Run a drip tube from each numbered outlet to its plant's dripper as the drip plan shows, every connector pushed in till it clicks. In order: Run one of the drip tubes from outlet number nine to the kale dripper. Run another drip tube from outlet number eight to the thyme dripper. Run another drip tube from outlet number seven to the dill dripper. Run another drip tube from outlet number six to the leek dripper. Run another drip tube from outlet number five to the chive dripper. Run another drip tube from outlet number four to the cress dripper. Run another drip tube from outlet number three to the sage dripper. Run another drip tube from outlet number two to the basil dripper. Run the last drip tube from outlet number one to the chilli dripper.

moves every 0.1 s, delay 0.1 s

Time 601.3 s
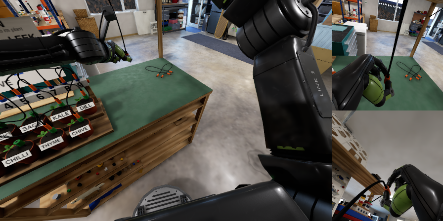C548 R480458388480504598503400505002t519533607i520556608m506545563r490543556l478542551e551518315 L455551373550566557566513426001t518466606i520444608m507456565r490459557l479460552e392522273

R484537492485499509500e488511505 L460484488498492499500e485496480
R483535491485500509500e484509504 L462484488498492499500
R484534492485500509500e483509503 L462484488498491500500r499499499l500499499
R484535492485500509500e483510502 L463484488498491500500
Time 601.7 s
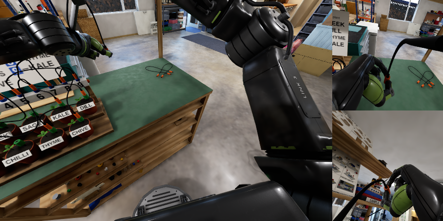C548 R472475385477522595517405526002t519533607i520556608m506545563r490543556l478542551e546522317 L438544368543567561575511435002t518466606i520444608m507455563r490459557l478459551e386520264

R485534492485500509500 L463483489498492499500
R485534492485500509500 L463484489498492499500
R485534492485500509500 L463484488498491500500
R485535492485500510500 L463484488498491500500
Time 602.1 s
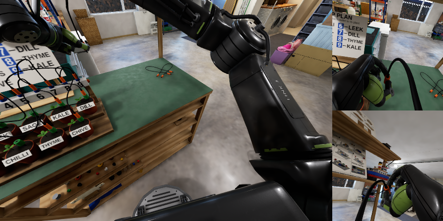C548 R466489382473537589528414544002t519533607i520556608m506545563r490543556l478542551e541526318 L422539365537568563582508444002t518466606i520444608m507455563r490458556l478458551e382521258

R487532493486500509500e485511500 L466484489499492500500e494498486
R493519495492500505500 L480490493499496500500
hold
R502499499499500500500
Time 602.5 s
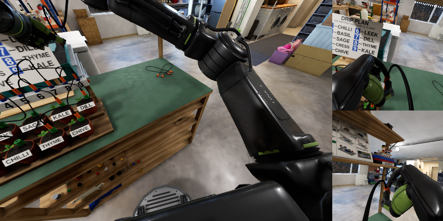C548 R460503380468549581537428558002t519533607i520556608m506545563r490543556l478542551e535531319 L408533361531569565588506452002t518466606i520444608m507455563r490458556l478458551e380520252

L502499500
L501499499500499500500
hold
hold
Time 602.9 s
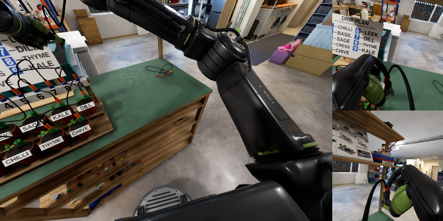C548 R459503380468549581537428559002t519533607i520556608m506545563r490543556l478542551e535531318 L408533361530569565588506453002t518466606i520444608m507455563r490458556l478458551e380520252

hold
hold
R503499500
L503498499
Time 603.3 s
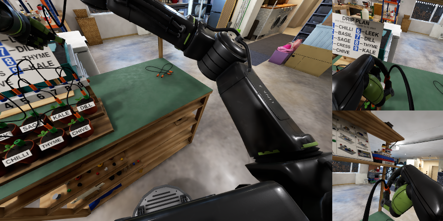C548 R459503380468549581537428559002t519533607i520556608m506545563r490543556l478542551e535531319 L408533361530569565588506453002t518466606i520444608m507455563r490458556l478458551e380520252

hold
hold
hold
B500502504
B501509516
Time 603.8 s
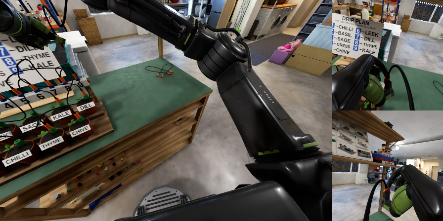C548 R460503380468549581537428559002t519533607i520556608m506545563r490543556l478542551e534531319 L408533361530569565588506453002t518466606i520444608m507455563r490458556l478458551e379520252

Li501509494r500499500 B502520532
B503529547
R493499497 Lt501494498 B504536558
B504540565
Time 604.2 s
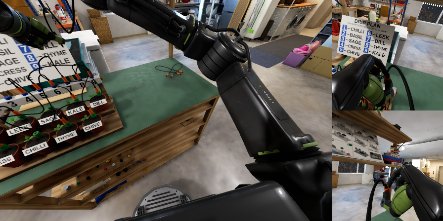C548 R459503380467549581538429559002t519533607i520556608m506545563r490543556l478542551e533531318 L408533360530570565588507453002t518466606i519444608m507455563r490457556l478458551e378520251

B503541566
B503538563
B503534556
B502527544
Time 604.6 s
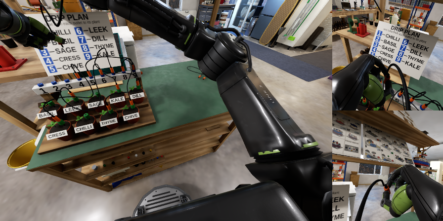C548 R460503379468550581537428559002t519533607i520556608m506545563r490543556l478542551e536531318 L408534360530569565588506453002t518466606i519444608m507455563r490457556l478458551e381520251

B502518529
B501507513
hold
hold
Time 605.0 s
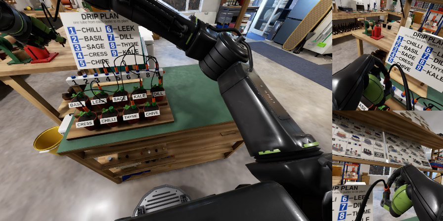C548 R461503380468549581537428559002t519533607i520556608m506545563r490543556l478542551e538531319 L409533361531569566588506453002t518466606i519444608m507455563r490457556l478458551e382520253

hold
hold
R495499497
hold
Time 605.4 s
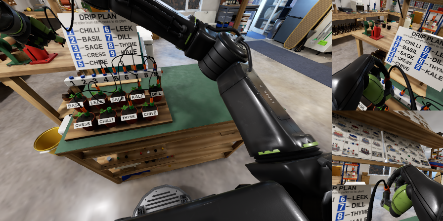C548 R460503380468549581538428559002t519533607i520556608m506545563r490543556l478542551e534531319 L408533360530569565588506453002t518466606i519444608m507455563r490457556l478458551e379520252

hold
L504498500
hold
hold
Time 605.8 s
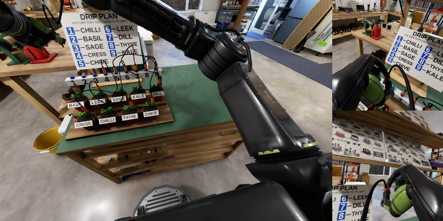C548 R460503380468549581537428559002t519533607i520556608m506545563r490543556l478542551e535531319 L408533361530569565588506453002t518466606i519444608m507455563r490457556l478458551e380520252

hold
hold
hold
hold
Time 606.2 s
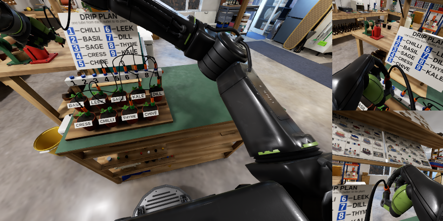C548 R460503380468549581537428559002t519533607i520556608m506545563r490543556l478542551e535531319 L408533361530569565588506453002t518466606i519444608m507455563r490457556l478458551e380520252

hold
hold
hold
R500503504496500503500 L496518506
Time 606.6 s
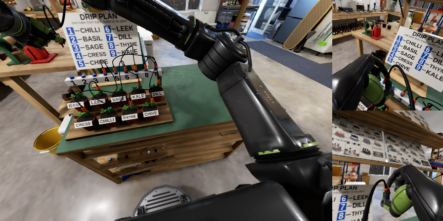C548 R460503380468549581537428559002t519533607i520556608m506545563r490543556l478542551e535531319 L408533361530569565588506453002t518466606i519444608m507455563r490457556l478458551e380520252

R499507508491500506500 L490537514
R498509511489500507500 L487546518
R498509511489500507500 L489545518e498516510
R499509510490500507500e494497497 L494543519e501514513
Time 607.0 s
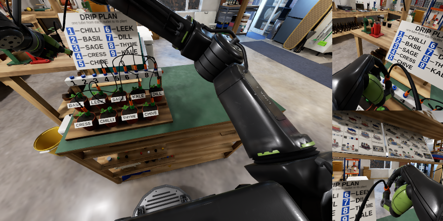C548 R459506383464555575542438566002t519533607i520556608m506545563r490543556l478542551e532532318 L404547366530570565588506453002t518466606i519444608m507455563r490457556l478458551e378526255

R500509510490500507500e497493497 L500540520e505514518
R500508510490499507500e496492496 L506534518e505512519
R499507509490499506500e495492496 L508525516e507509518
R500504505494500504500t501507496e496495497 L505513509
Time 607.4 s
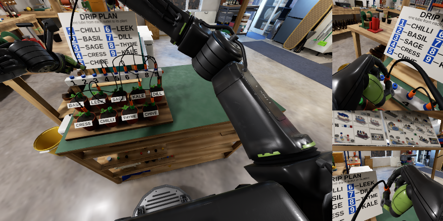C548 R457512388457563564548456576002t519533607i520556608m506545563r490543556l478542551e530529317 L404566376530570565588506453002t518466606i519444608m507455563r490457556l478458551e381532263

R501500500
hold
hold
hold
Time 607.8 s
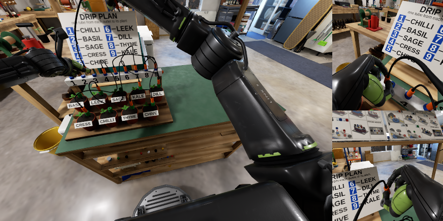C548 R457513389455564562549460577002t519533607i520556608m506545563r490543556l478542551e530528316 L404569377530569565588506453002t518466606i519444608m507455563r490457556l478458551e381533264

hold
hold
L505507513499497497500
L507514524497495495500
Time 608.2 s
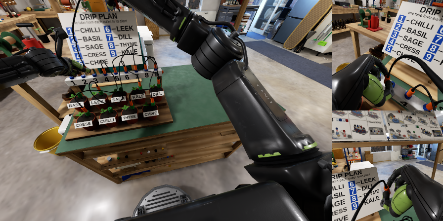C548 R457512389455564562549460577002t519533607i520556608m506545563r490543556l478542551e530528316 L404569377530569565588506453002t518466606i519444608m507455563r490457556l478458551e381533264

L506513518
L503506505499499499500
L501502498
L500503497
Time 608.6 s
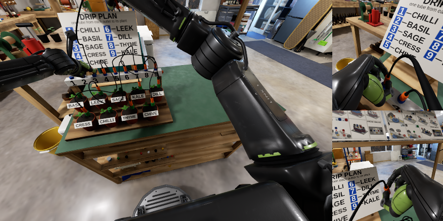C548 R457513389455564562549460577002t519533607i520556608m506545563r490543556l478542551e530528316 L406574384530570565590501457002t518466606i519444608m507455563r490457556l478458551e386535271

L500504499
L501504500
L502504500
L501503499
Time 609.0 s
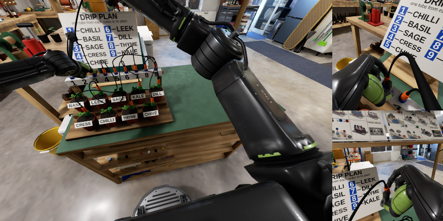C548 R457512389455564562549459577002t519533607i520556608m506545563r490543556l478542551e530528316 L406574384531570565590501457002t519466606i519444607m507455563r490457556l478458551e385536272

hold
hold
hold
Lt500492496i501510494l501500501
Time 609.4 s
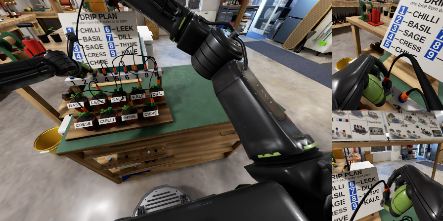C548 R457512389455564562549459577002t519533607i520556608m506545563r490543556l478542551e530528316 L406575384531570565590501457002t519466606i519444607m507455563r490457556l478458551e385536272

L501503499500500501500t501485492i503516490m500500501r500500501l501501501
L502504498502500504500t502480489i505520486
L503506498503500507500m499500500r500500499
L503507498503500509500t502480489i505521485m500500499l500499500e503501504
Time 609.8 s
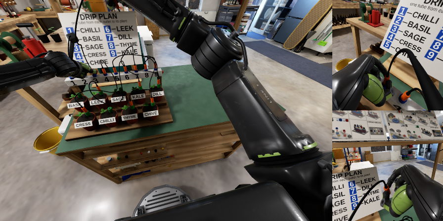C548 R457513389455564562549459577002t519533607i520556608m506545563r490543556l478542551e530528316 L406575384529569566590504457001t519466606i519444607m507455564r490457557l478459551e385536271

L503509498503500509500t501480489
L502510498503500507500
L501511498502500506500
L501512498501500505500
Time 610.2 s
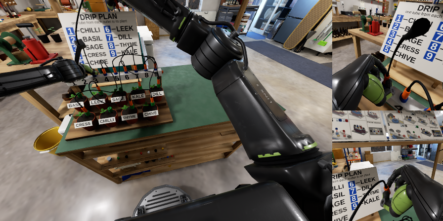C548 R457512389455564562549459577002t519533607i520556608m506545563r490543556l478542551e530528316 L406575385520568570589517458000t520465605i519444607m507455563r490457556l478458551e386536272

L501513498501500504500
L500512498t499483492
hold
hold
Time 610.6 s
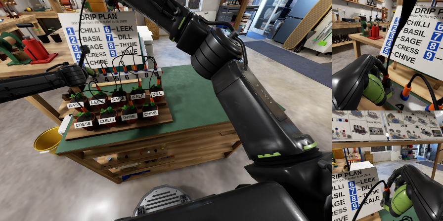C548 R457512389455564562549459577002t519533607i520556608m506545563r490543556l478542551e529528316 L406577385517567572588523458000t521463604i519444607m507455563r490457556l478458551e386537273

hold
hold
hold
L501499499500500500500
hold
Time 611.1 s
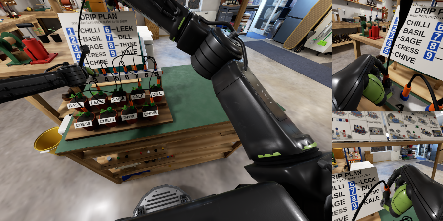C548 R457512389455564562549459577002t519533607i520556608m506545563r490543556l478542551e529528316 L406577385517567572588523458000t521463604i519444607m507455563r490457556l478458551e386537273

Lt499484492i505522483
L500500499
L502498499
hold
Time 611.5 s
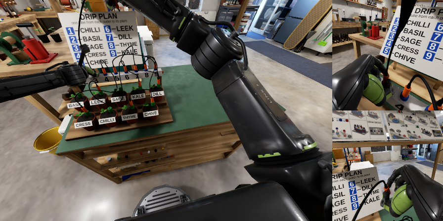C548 R457512389455564562549459577002t519533607i520556608m506545563r490543556l478542551e530528316 L406577385517567572588523458000t520464604i519445607m507455563r490457556l478458551e386537273

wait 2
Lt499487494i504518487
Lt500495498i502508496
Lt500501500i500499500
L501499499t500503501i499498499
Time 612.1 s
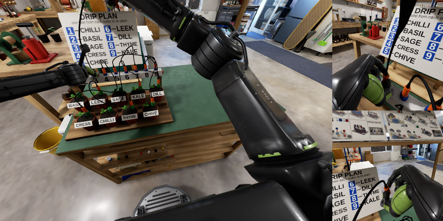C548 R457512389455564562549459577002t519533607i520556608m506545563r490543556l478542551e530528316 L407576385517567572588523458000t519464604i519444608m507455563r490457556l478458551e386537273

Lt501505501i499496499
Lt499508502i498491499m500501505r500502503l500501501
Li499490499m500500506r500502506l501503503
Lt498502501i499495500m500500506r500500505l501503504
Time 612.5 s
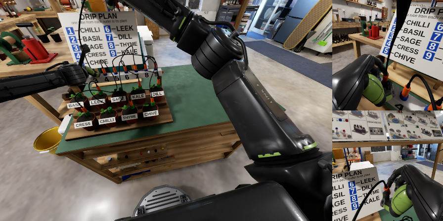C548 R457512389455564562549459577002t519533607i520556608m506545563r490543556l478542551e530528316 L407577385517567572588523458010t519471606i518436607m507456566r490459558l478459552e386537273

Lm500500506r500500503l501501505
Li500502501r500500502l500500504
Lm500501503r500500502
Lr500500502l500500502
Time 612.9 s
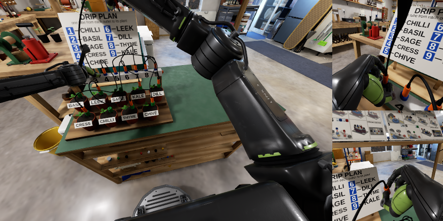C548 R457512389455564562549459577002t519533607i520556608m506545563r490543556l478542551e530528316 L407577385517567572588523458012t517472606i517434608m507456572r490459562l479461557e386537273

L501499498m500500501r500500502
L498502492499500500500
L493505484499499501500r500501501
L489496475r500501501
